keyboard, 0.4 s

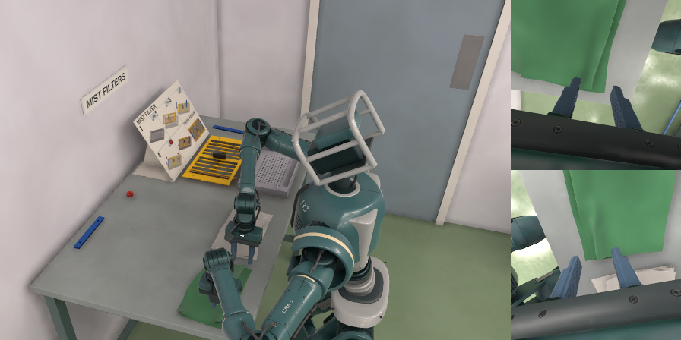R -20 1098 1081, -5 99 -10, -95 -1 30, 44. L -73 1104 893, 4 99 11, 95 -1 -30, 44. Base. Camera 1171, 1 57 82, 100 -2 0

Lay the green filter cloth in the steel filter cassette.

R> a2 f35 s2 i1 e2 j2 L> a7 f27 i1 e2 j3
